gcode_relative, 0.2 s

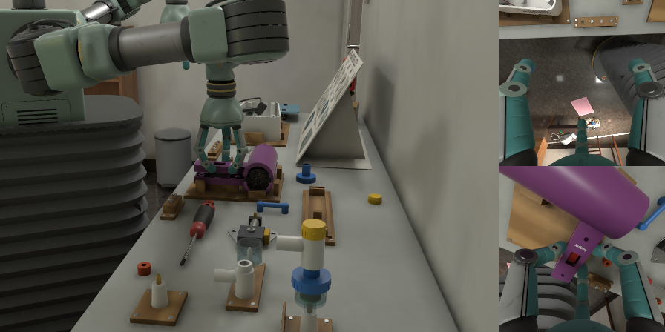R 372 -164 67, 1 0 -100, -47 -88 -1, 39, tips 0 -34 147, 20 13 147, -21 13 146. L 382 244 244, 0 0 -100, 0 -100 0, 142, tips 0 82 147, 71 -41 147, -71 -41 147. Base. Camera 47 -1136 396, 35 88 -31, 93 -37 1

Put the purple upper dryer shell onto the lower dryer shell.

T1 G91 G1 X0.0 Y0.3 Z-2.8 A0.0 B0.0 C0.0 S24.1
